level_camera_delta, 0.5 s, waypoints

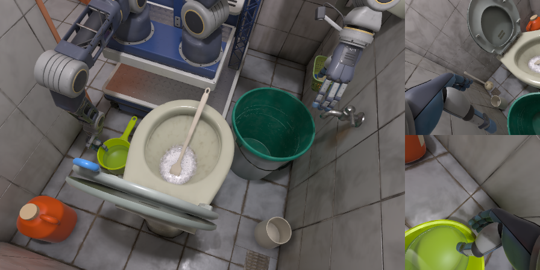R -350 1069 480, 44 87 -24, -84 49 25, 42, tips 13 12 104, 18 67 105, 3 67 105, -10 67 102. L 333 464 392, 0 100 0, 30 0 95, 81, tips 13 10 103, 18 -89 104, 3 -89 105, -11 -90 102. Camera 1165, 9 88 47, 100 -10 0

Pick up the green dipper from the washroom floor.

R504519498500500500498t500502500i500498500m500497500r500497500 L500500500
